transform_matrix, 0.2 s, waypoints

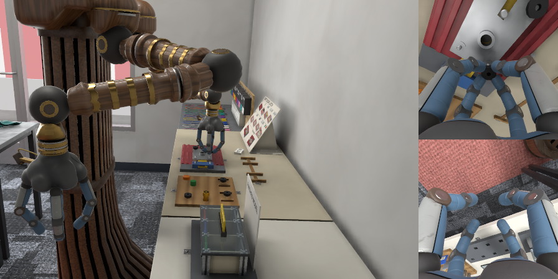R 48 -721 198, 0 0 -100, 94 34 0, 60, tips 0 -40 179, 40 0 179, 0 40 179, -40 0 179. L 439 228 79, 0 0 -100, 17 99 0, 23, tips 0 21 178, 20 0 178, 0 -21 179, -22 1 178. Base. Camera 349 -1459 644, 5 96 -29, 100 -3 5
right matrix: -0.343 0.939 0.001 0.048 0.939 0.343 0.001 -0.721 0.000 0.002 -1.000 0.198; gripper: 0.060; thumb: 0.000 -0.040 0.179; index: 0.040 0.000 0.179; middle: 0.000 0.040 0.179; ring: -0.040 0.000 0.179
left matrix: -0.986 0.169 -0.003 0.439 0.169 0.986 0.004 0.228 0.004 0.003 -1.000 0.079; gripper: 0.023; thumb: 0.000 0.021 0.178; index: 0.020 0.000 0.178; middle: 0.000 -0.021 0.179; ring: -0.022 0.001 0.178
base: 0.000 0.000 0.000

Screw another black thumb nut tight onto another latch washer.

right matrix: -0.343 0.939 0.002 0.048 0.939 0.343 0.001 -0.720 0.001 0.002 -1.000 0.198; thumb: 0.000 -0.039 0.179
left matrix: -0.987 0.161 -0.002 0.439 0.161 0.987 -0.004 0.228 0.002 -0.004 -1.000 0.074; gripper: 0.008; thumb: 0.000 0.010 0.172; index: 0.000 -0.002 0.168; middle: -0.001 -0.002 0.168; ring: -0.004 0.002 0.168
